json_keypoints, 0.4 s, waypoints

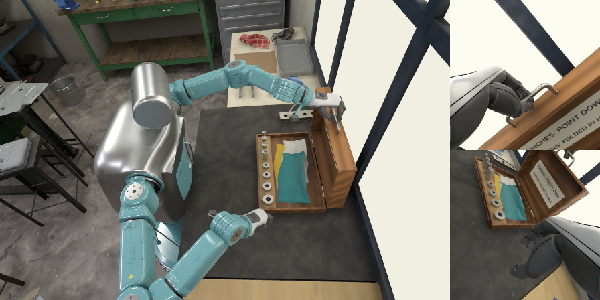R 442 -263 152, 0 0 -100, 77 64 0, 49, tips 15 15 125, 21 78 126, 4 79 126. L 734 70 320, 45 0 -90, -90 0 -45, 0, tips 16 -43 123, 21 -51 125, 5 -48 123. Base. Camera 461 -613 1005, -13 63 -77, 99 5 -12
{"right": {"points": [442.1, -263.0, 272.3, 415.6, -285.5, 152.4, 468.7, -241.5, 152.2], "thumb": [14.7, 14.8, 124.6], "index": [20.6, 78.3, 126.1], "middle": [4.2, 79.0, 125.7]}, "left": {"points": [680.4, 69.9, 427.7, 724.9, 70.3, 315.7, 742.8, 70.4, 324.6], "thumb": [15.6, -42.6, 123.1], "index": [21.4, -51.1, 124.7], "middle": [5.4, -48.2, 123.3]}, "base": [0.0, 0.0, 0.000]}

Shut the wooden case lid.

{"right": {"points": [441.2, -263.2, 272.6, 414.9, -285.6, 152.6, 467.8, -241.8, 152.5], "thumb": [14.7, 14.9, 124.6], "index": [20.6, 78.1, 126.0], "middle": [4.2, 78.9, 125.7]}, "left": {"points": [657.6, 69.9, 428.6, 701.5, 70.6, 316.5, 719.5, 70.6, 325.3], "thumb": [19.9, -66.4, 111.8], "index": [19.9, -34.9, 116.7], "middle": [4.6, -40.7, 118.8]}, "base": [-0.1, 0.0, 0.000]}
